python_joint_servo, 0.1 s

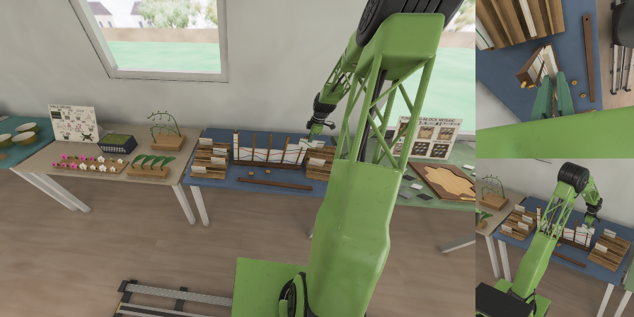R joints 10 36 106 0 38 -95, 809 -134 1003, 0 0 -100, -100 9 0, 10. Torso joints 663. Base. Camera 21 204 1588, 71 8 -70, 11 -99 0
arm.servo_j([0.178, 0.620, 1.854, 0.004, 0.665, -1.660])
arm.gripper.move(0.010)
torso.move(0.663)
base.move(0.000, 0.000, 0.000)

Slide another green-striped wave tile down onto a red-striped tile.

arm.servo_j([0.125, 0.594, 1.817, 0.002, 0.729, -1.631])
arm.gripper.move(0.007)
